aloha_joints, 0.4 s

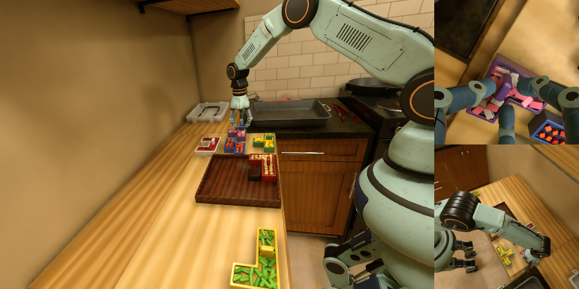R joints 24 46 75 3 53 -135, 540 -252 68, -1 0 -100, -32 95 0, 26, tips 0 -21 146, 18 10 146, -18 11 147. Torso joints 291. Base. Camera 191 582 439, 46 -76 -46, -88 -46 -11
[0.426, 0.797, 1.313, 0.058, 0.929, -2.350, 0.18, 0.000, -0.021, 0.146, 0.018, 0.010, 0.146, -0.018, 0.011, 0.147, 0.291, 0.000, 0.000, 0.000]

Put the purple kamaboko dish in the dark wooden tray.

[0.425, 0.815, 1.315, 0.059, 0.908, -2.350, 0.11, 0.000, -0.016, 0.145, 0.012, 0.007, 0.144, -0.011, 0.006, 0.144, 0.291, 0.000, 0.000, 0.000]
